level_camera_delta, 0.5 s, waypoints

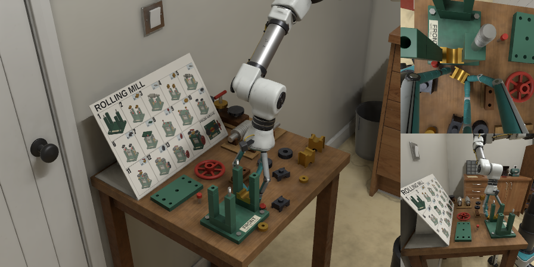R 83 951 1184, -19 98 -8, -38 0 93, 32, tips 0 -53 199, 6 3 200, -6 4 200. Base. Camera 972, -3 54 84, 100 6 0

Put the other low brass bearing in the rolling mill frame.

R499508497500500501498t500500500i499500499m501499499 B500500500
